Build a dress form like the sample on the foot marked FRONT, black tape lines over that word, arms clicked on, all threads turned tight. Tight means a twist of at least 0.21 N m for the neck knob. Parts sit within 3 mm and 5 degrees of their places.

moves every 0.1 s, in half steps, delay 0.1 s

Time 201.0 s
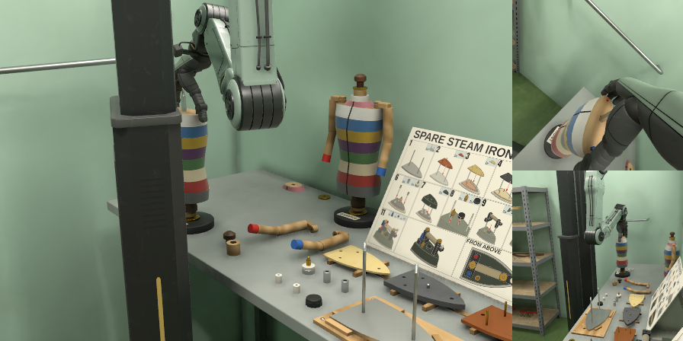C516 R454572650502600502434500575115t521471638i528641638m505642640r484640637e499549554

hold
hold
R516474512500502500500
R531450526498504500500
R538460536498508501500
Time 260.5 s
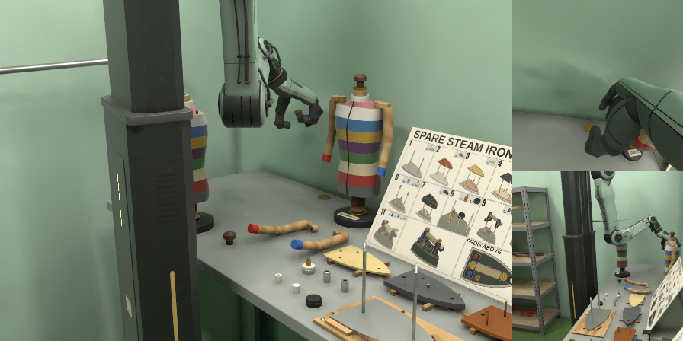C516 R528598704498598521599498516026t522524629i522587630m508552589r486549580e493557598

R517580504510536500500t500501500
R526588502508536500500r500499500
R533588500510536500500
R536586495513536499500
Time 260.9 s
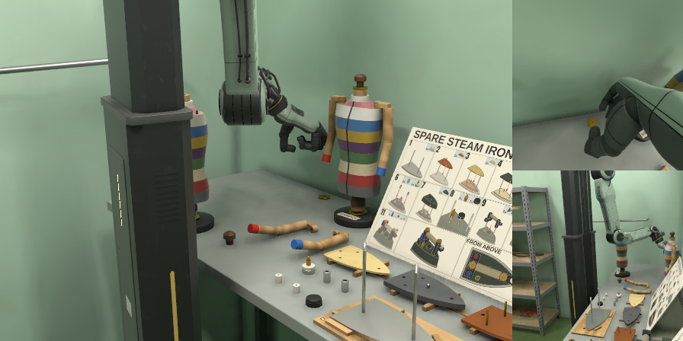C516 R535620705506595529599499484025t522526629i522587630m508552590r486548580e493556603

R537584491515534499500
R535580490515530498500
R532574489513526497500
R522560493509518498500
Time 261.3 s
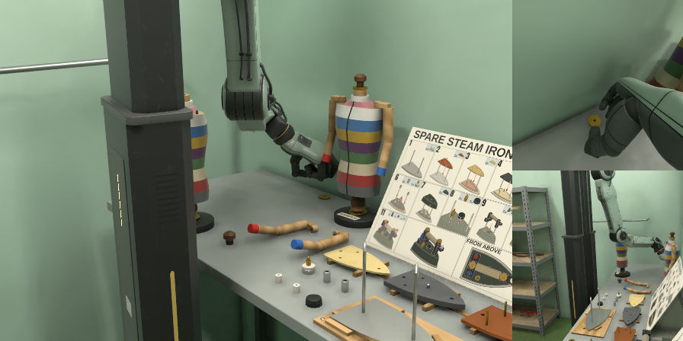C516 R543637703514592536593500463025t522526629i522587630m508552590r486548580e495555609

R512544495504510499500
R505522497502504499500
R500506498
hold
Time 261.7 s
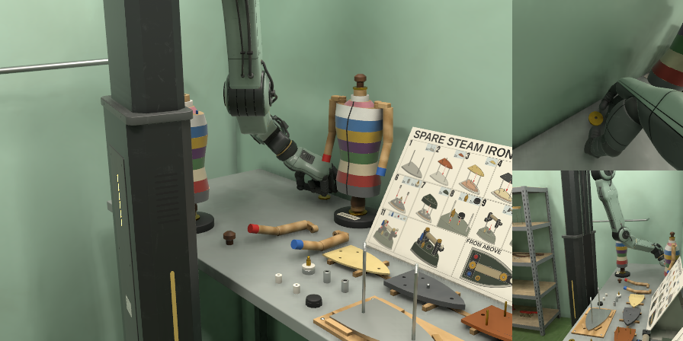C516 R544641702516591538592500461025t522526629i522587630m508552590r486548580e495554612

hold
hold
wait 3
R502500500
R506504501
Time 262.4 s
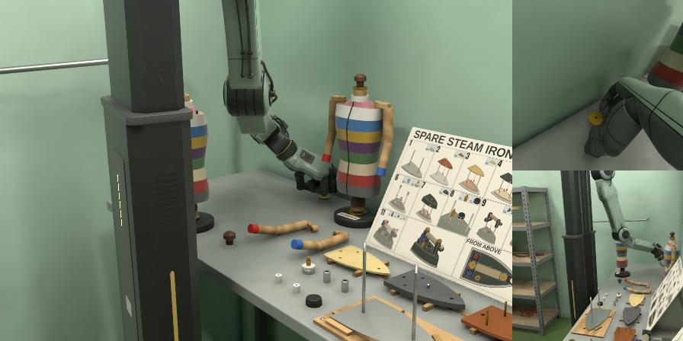C516 R544641702516591538592500461025t522526629i522587630m508552590r486548580e495554612

R508508502
R508508502
R508506502
R506508500500502500500
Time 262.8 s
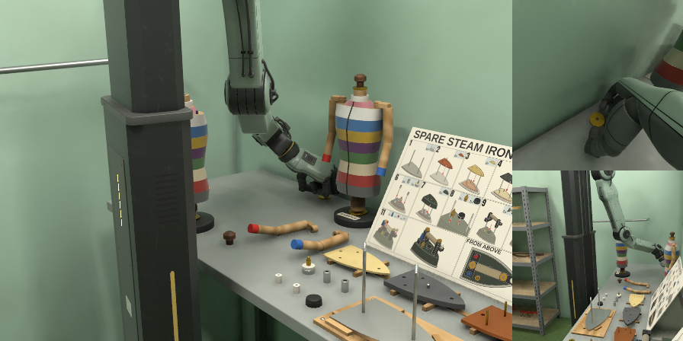C516 R546643703516591538592500461025t522526629i522587630m508552590r486548580e496553614

R506508500
R506508501
R504508501
R502508500
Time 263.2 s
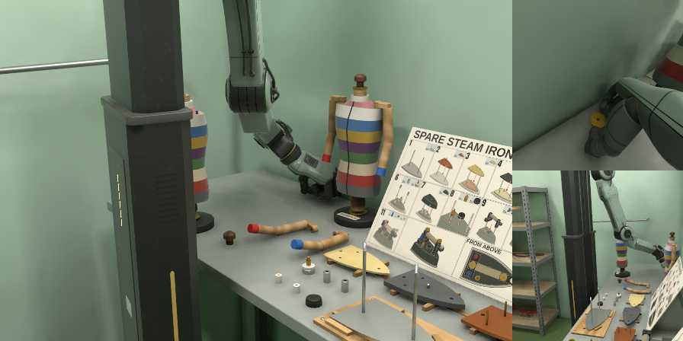C516 R547645703516591538592500460025t522526629i522587630m508552590r486548580e496553616

R500508498
R500508498
R500508500
R500510500
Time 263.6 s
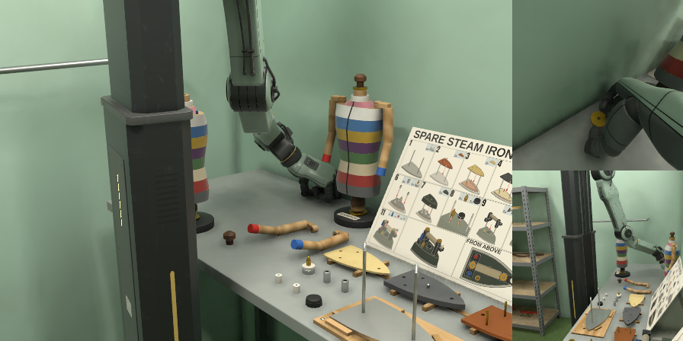C516 R547646703516591538592500460024t522526628i522586630m508552590r486548580e497552617

R500500500
Ri500501501
hold
hold
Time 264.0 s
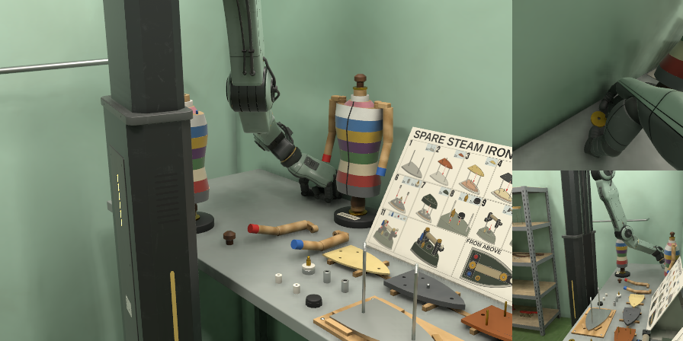C516 R547646703516591537592500460025t522526629i522587630m508552590r486548580e497552617

hold
hold
Rt500501500i500499500
R502502500t500505500i500496500
Ri500495500
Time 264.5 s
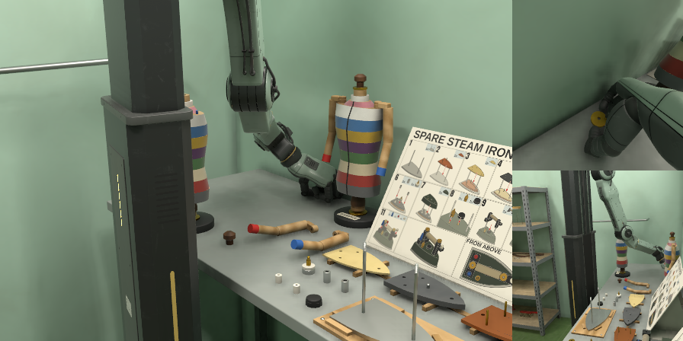C516 R547646703516591537592500460023t522527629i522586630m508552590r486548580e497552617

R500502498t500504500i500495500
Ri501495500
Rt500502500i501495500
R500500500i500498500
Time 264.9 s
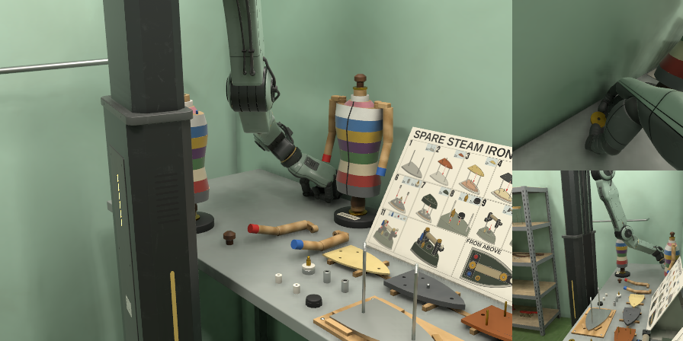C516 R547646703516591537592500460017t523530629i523580631m508552590r486548580e497552617

Rt500500499r500500499
Rt500502499i500497499m500500497r500500497
Rt500501499i501498499m500500496r500500496
Ri501497499r500500496
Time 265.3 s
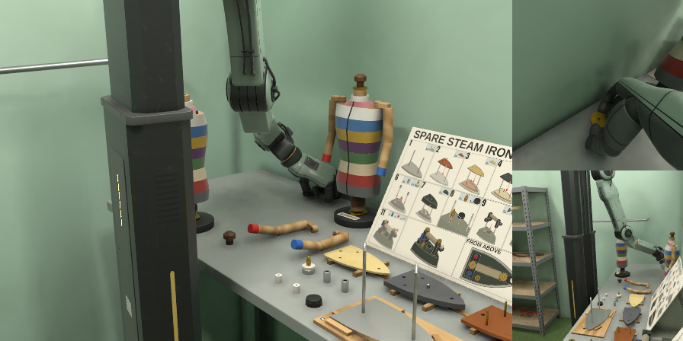C516 R547646703516591537592500460017t523530629i523580631m508552586r486548577e497552617

Rm500500496r500501497
Ri500497499r500501498
hold
hold
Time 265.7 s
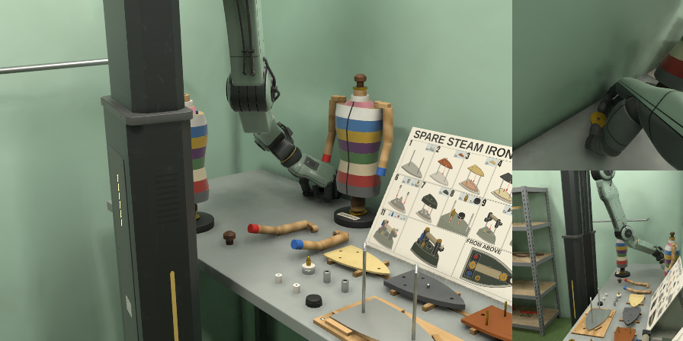C516 R547646703516591537592500460017t523530629i523580630m508552583r486549574e497552617

R498468501
R493434504500498500500
R473424518500488500500
R451430531500478500500t500502499m500500499r500501499
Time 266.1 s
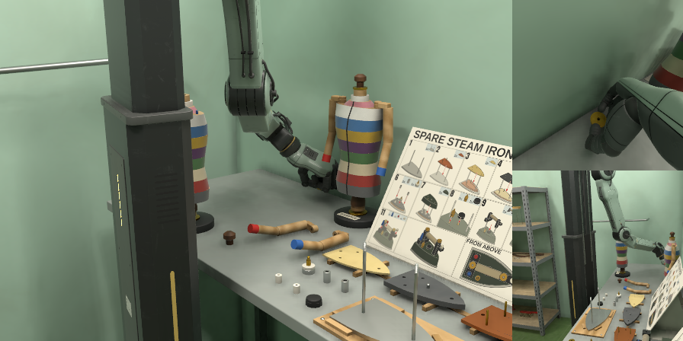C516 R544635705515591538593500464017t523530629i523580631m508552583r486549574e495554611

R436440542500472500500t500503499i501496499m500500498r500501498
R431448545500468500500m500501497r500501497
R437450538500464500500i501495498m500501497r500501497
R444448525500464502500t500503499m500500497r500501497
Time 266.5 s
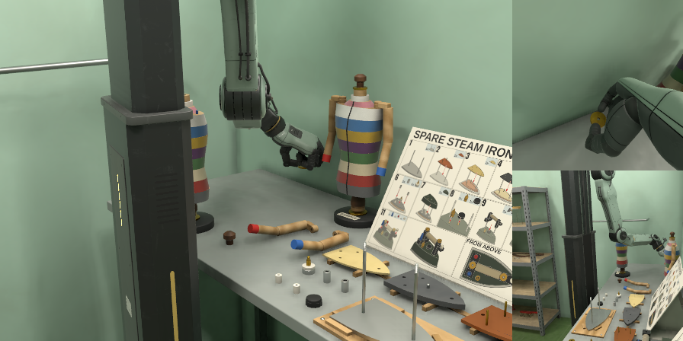C516 R530623714506591540599500487017t523531629i523580631m508553580r486550571e492555606

R456442512500464502500i500494498m500500497r500501497
R467436500502464500500m500501497
R478430490502464500500
R485426484502464500500
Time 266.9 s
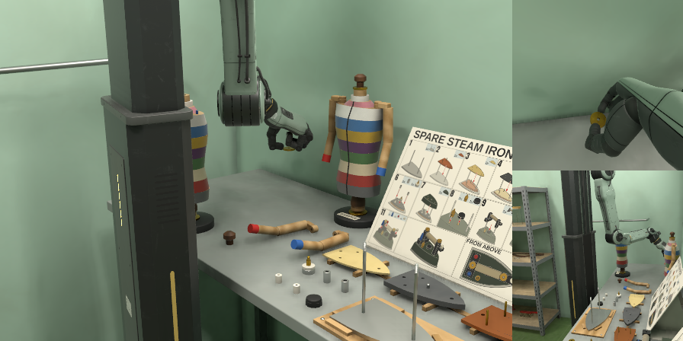C516 R521608714495592540599500514017t523531629i523580631m508554577r486551568e492557597

R494422476500464500500
R497420470500464502500
R500420467500464502500
R504420466500466500500
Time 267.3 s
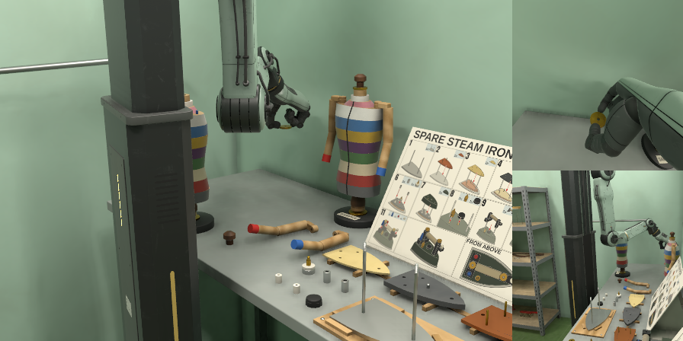C516 R520588707482592536590500544017t523531629i523580631m508554576r486551568e492558588

R506424467500466500500
R508426467500464500500
R511432466500464502500
R515432465500464502500
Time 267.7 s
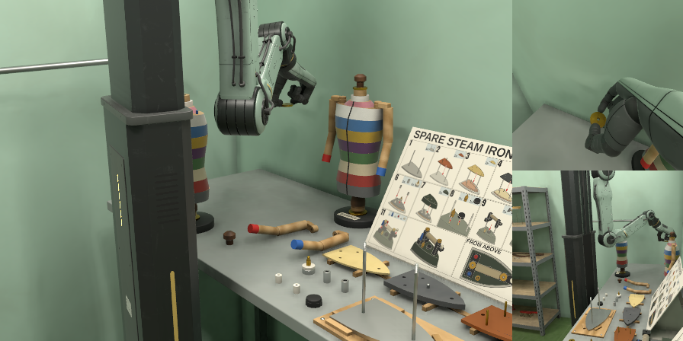C516 R521574700474591531577500564017t523531629i523580631m508554576r486551568e492558584

R519430464500464502500
R520430462500464502500
R520434462500466500500
R519436464498468500500
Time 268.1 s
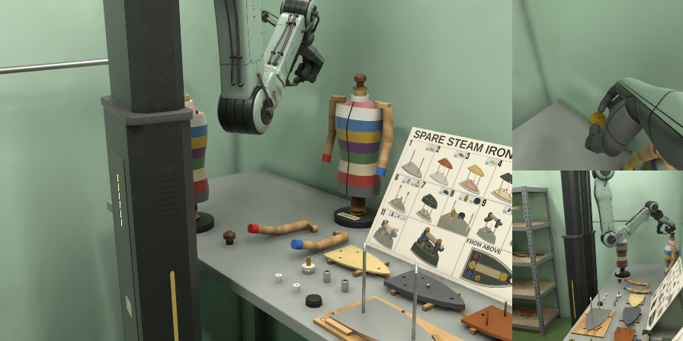C516 R524557690467591523555499584017t523531629i523580631m508554576r486551568e495558589

R518446469498474501500
R514458477498480501500
R509476488498488501500
hold
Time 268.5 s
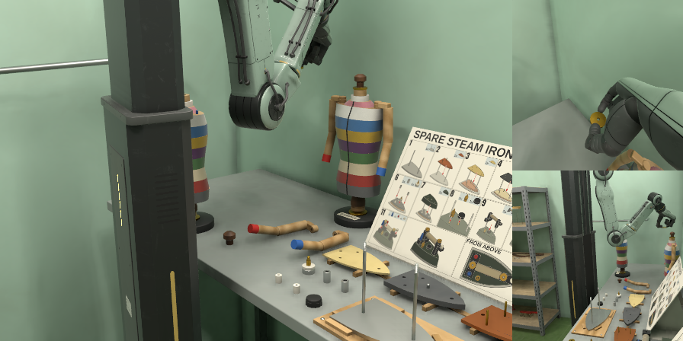C516 R527549685464591518544499590017t523531629i523580631m508554576r486551568e501557595

R500500500t499503498i501495498
Rt499501499i501497499m500499501r500500501
Rm500499503r500499502
Rm500499504r500499503 B495500499
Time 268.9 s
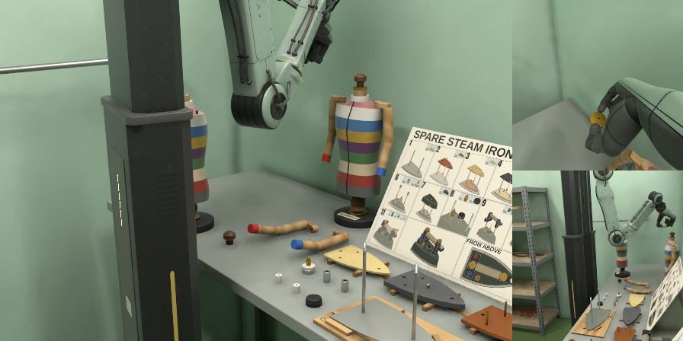C516 R527549685463591518544500590017t523531629i523580631m508553578r486551569e501557595

Rr500499503 B486500497
B476500494
Rm500500502r500499502 B467500492
B459500490
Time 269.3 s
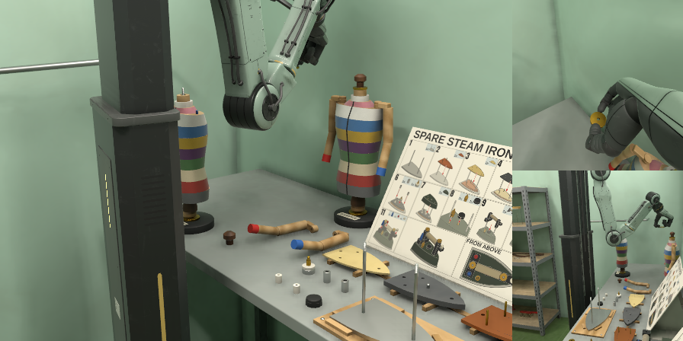C516 R518549680463591518545500589017t523531629i524580631m508553581r486550572e492557591

B453501488
B447501487
B444501488
B442501488
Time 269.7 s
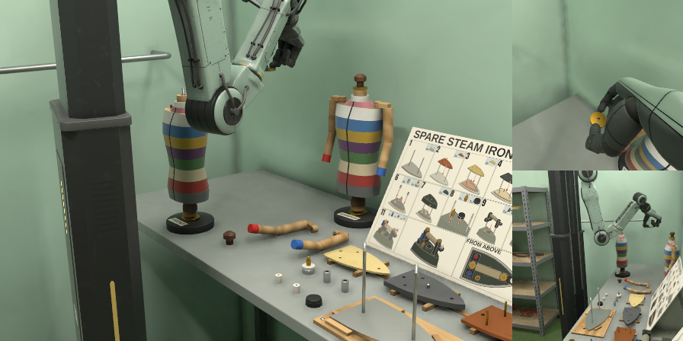C516 R500549669464591520549500587017t523531629i524580631m508553582r486549573e472557582

B441501487
B443501488
B446501488
B450500489
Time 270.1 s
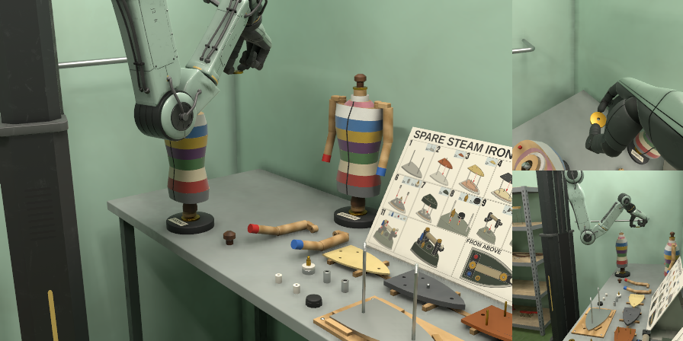C516 R482549659465591521552500585017t523531629i524580631m508553582r486549573e449557572

B457500491
B464500491
B473500493
B482500495
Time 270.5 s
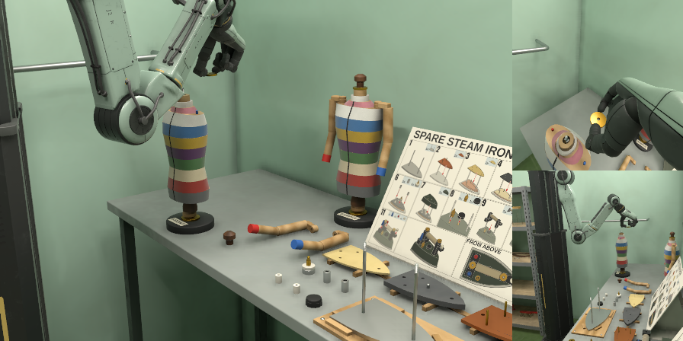C516 R469549653466591522554500584017t523531629i524580631m508553582r486549573e434557567

B492500498
hold
hold
R488508499500492500500
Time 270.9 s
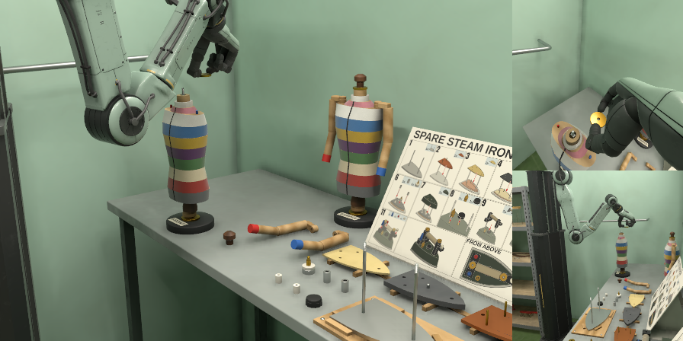C516 R468550652466591522554500584017t523531629i524580631m508553582r486549573e432557566

R469514499500482500500
R464516497500480500500
R470516497500482500500
R480514499502486500500
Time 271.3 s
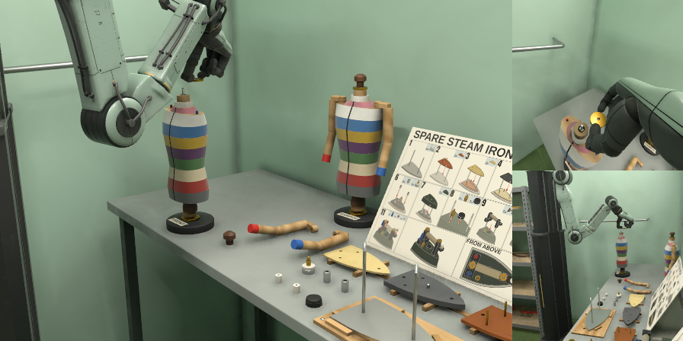C516 R461553652463591517541500591017t523531629i524580631m508553582r486549573e429557564

R485510501502490500500
R492504500500494500500
R496500499
hold
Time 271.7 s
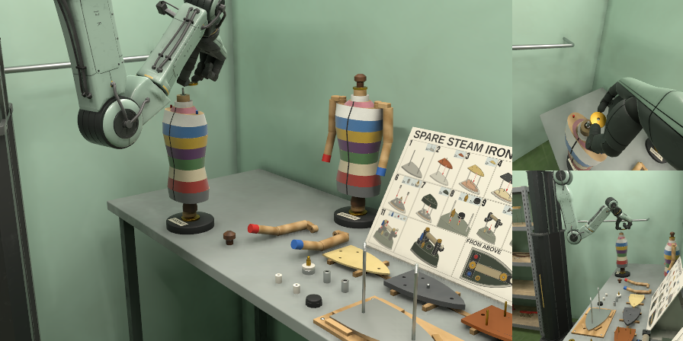C516 R459554652463591516538500593017t523531629i524580631m508553582r486549573e429558563

hold
hold
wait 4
R487500501502500499500
R475502500
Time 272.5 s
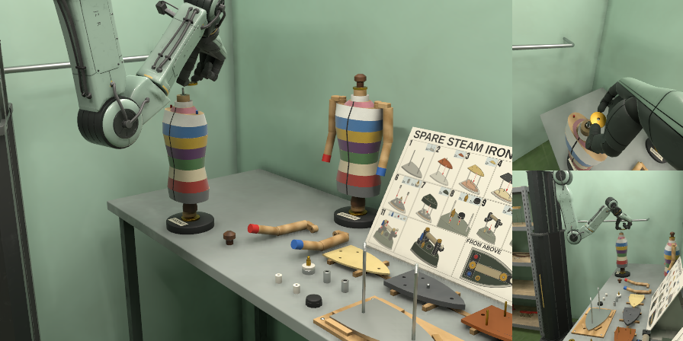C516 R458554652463591516538499592017t523531629i524580631m508553582r486549573e428558562

R476504498502500499500
R484506498502500499500
R492506500
hold
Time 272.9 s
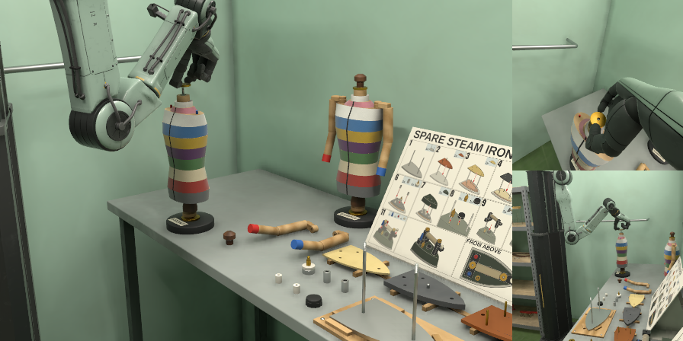C516 R454555652464592517538497592017t523531629i524580631m508553582r486549573e425558559

hold
hold
hold
hold
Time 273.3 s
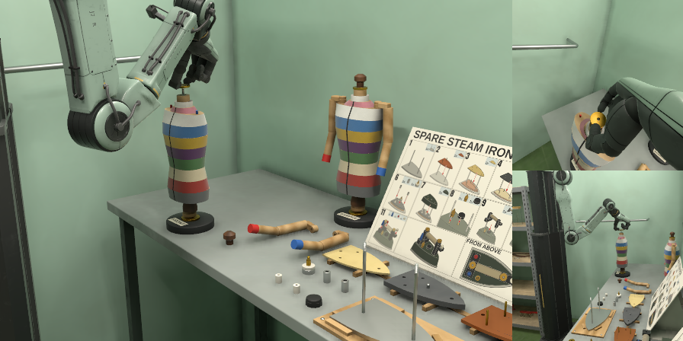C516 R454555652464592517538497592017t523531629i524580631m508553582r486549573e425558559

hold
R498500500
hold
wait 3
R502504500
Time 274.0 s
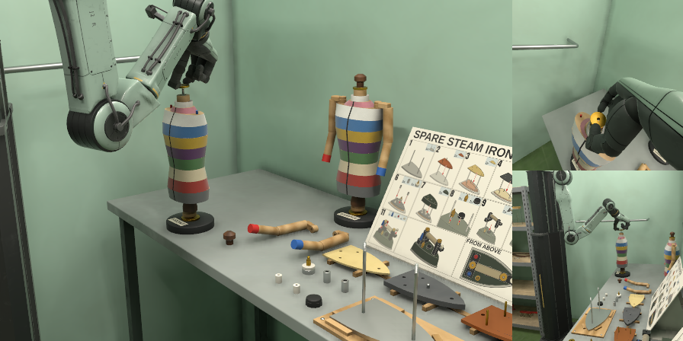C516 R454555652464592517538497592017t523531629i524580631m508553582r486549573e425558559

R500506500
R500506500
R500506500
R500506500
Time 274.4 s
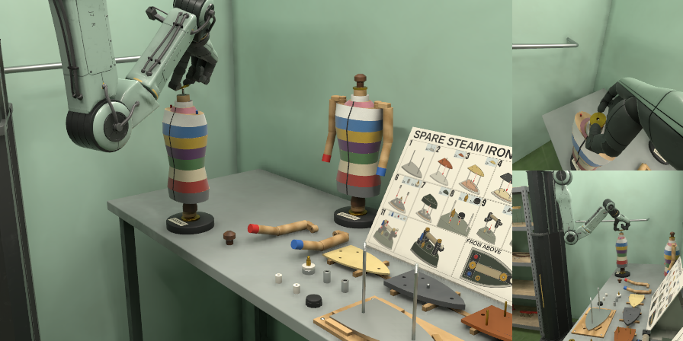C516 R454557652464592517538497592017t522531629i524580631m508553582r486549573e424558559

R500508500
R498510500t501502499
hold
R500500500
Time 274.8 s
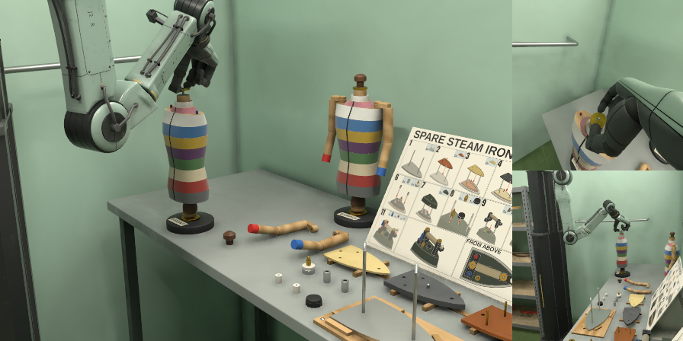C516 R454558651464592517538497592016t523531629i524580631m508553582r486549573e423558558

hold
hold
R500508500
R500516500
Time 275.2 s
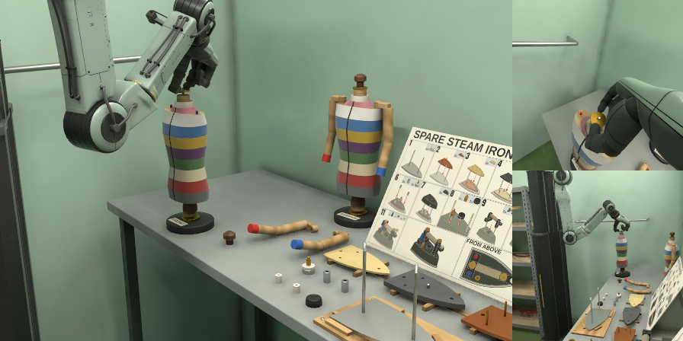C516 R454558652464592518538497592016t524531629i524580631m508553582r486549573e423558557

R500512500
Rt500501499i500498499
Rt500501500i500499500
Rt500499500i500501500
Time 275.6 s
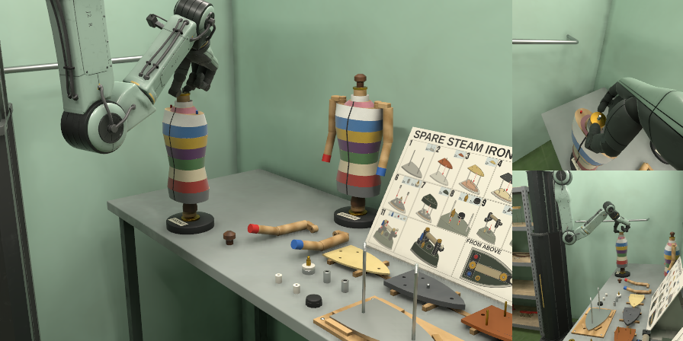C516 R454560652464592518538497592016t524531629i523580631m508553582r486549573e423558557

hold
Rt500498500i500502500
Rt500498500
Rt500497500i500504500m500500501r500500501
Rt499496500i499506500m500500504r500499504
Rt499497500m500500506r500499505
Rr500499504
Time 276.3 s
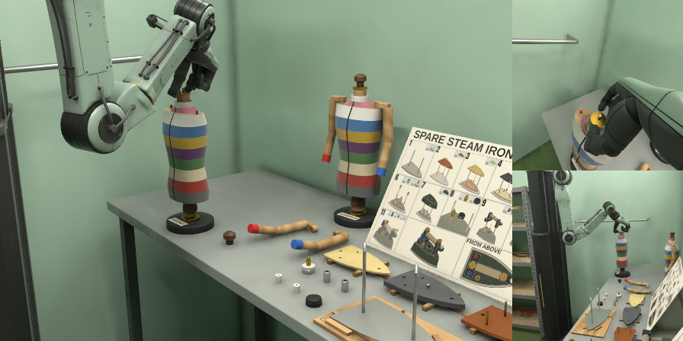C516 R454561652464592517538497592024t523526629i523586631m508553585r486549576e422558556

Rm500500503r500500503
Ri500500499m500500502
hold
hold
R502476499500498500500
